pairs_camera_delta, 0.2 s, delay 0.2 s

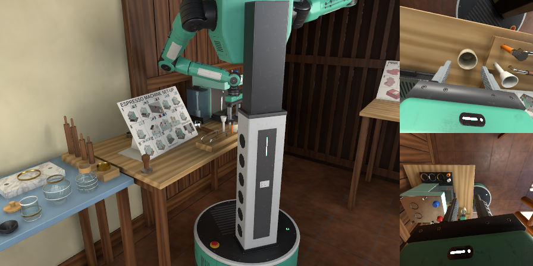R 453 -587 1872, 2 94 35, 87 15 -46, 40. L 192 -98 1755, 3 93 36, -64 29 -71, 72. Base. Camera 628, -2 -94 -35

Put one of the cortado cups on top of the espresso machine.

R: position x=+0 y=+0 z=+0 | L: position x=+1 y=+9 z=+2 | base forward=+0 left=+0 turn_left=+0.0
